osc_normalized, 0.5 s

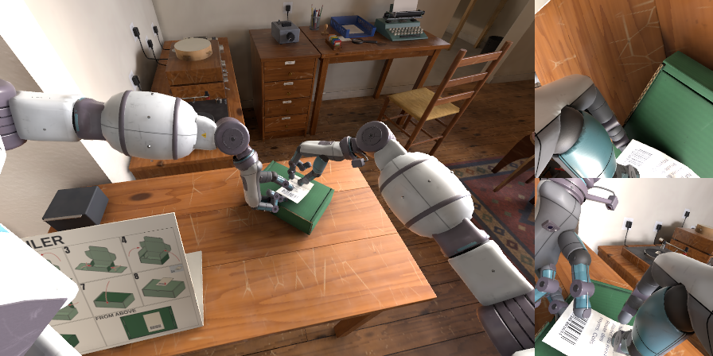R 670 192 875, -31 27 -91, 17 96 23, 2, tips 21 42 153, 24 75 155, 9 55 93. L 580 197 871, 52 -67 -53, 73 3 68, 12, tips 20 -25 153, 26 -60 154, 9 -54 85. Base. Head 29 48. Camera 184 37 1437, 58 32 -75, 48 -88 0

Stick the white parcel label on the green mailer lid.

[0.000, 0.000, 0.000, 0.000, 0.000, 0.000, 0.69, 0.000, 0.000, 0.000, 0.000, 0.000, 0.000, 0.000, 0.000, 0.000, -0.069, 0.007, -0.001, 0.000, 0.000, 0.000, 0.81, -0.001, -0.007, 0.000, 0.000, 0.000, 0.000, 0.000, 0.000, 0.000, 0.000, 0.000, 0.000, 0.000, 0.000]
